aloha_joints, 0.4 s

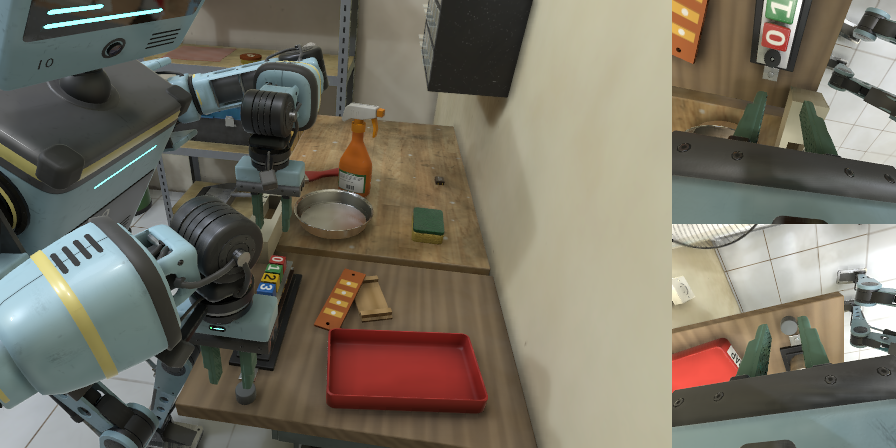R joints 131 55 -90 113 99 -96 -37, 468 -263 98, -1 -1 -100, -100 -9 1, 31. L joints 135 25 -89 114 104 -91 5, 410 57 115, 0 0 -100, -100 -9 0, 38. Torso joints 348. Base. Camera 655 -587 563, -16 82 -55, 97 22 4
[2.358, 0.429, -1.561, 1.994, 1.820, -1.582, 0.085, 0.35, 2.293, 0.960, -1.577, 1.978, 1.726, -1.669, -0.638, 0.28, 0.348, 0.000, 0.000, 0.000]

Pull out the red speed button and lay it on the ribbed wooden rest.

[2.336, 0.258, -1.563, 1.791, 1.792, -1.583, 0.053, 0.35, 2.292, 0.960, -1.577, 1.979, 1.726, -1.667, -0.637, 0.28, 0.349, 0.000, 0.000, 0.000]
